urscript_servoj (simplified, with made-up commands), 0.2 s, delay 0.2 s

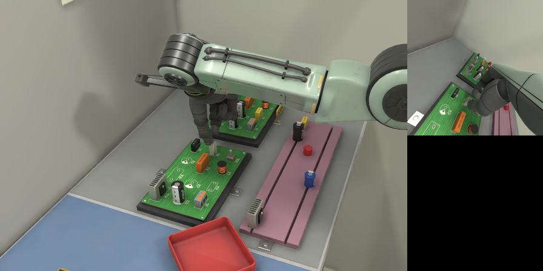R joints -9 20 79 -38 -100 89, 614 -43 76, 0 -1 -100, 6 -100 1, 7, tips 20 38 149, 21 74 150, 8 54 76, -14 51 68. Torso joints 729. Base. Camera 217 639 603, 43 -71 -56, -87 -48 -7
servoj([-0.1563, 0.3417, 1.3738, -0.6609, -1.7504, 1.5586])
rq_move(239)
set_thumb([0.020, 0.038, 0.149])
set_index([0.021, 0.074, 0.150])
set_middle([0.008, 0.054, 0.076])
set_ring([-0.014, 0.051, 0.068])
set_torso([0.729])
set_base([0.000, 0.000, 0.0000])

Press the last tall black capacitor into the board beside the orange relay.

servoj([-0.1055, 0.2522, 1.5768, -0.6656, -1.7984, 1.4428])
rq_move(232)
set_thumb([0.019, 0.035, 0.149])
set_index([0.020, 0.076, 0.150])
set_middle([0.008, 0.053, 0.085])
set_ring([-0.014, 0.048, 0.078])
set_base([0.000, 0.000, 0.0004])
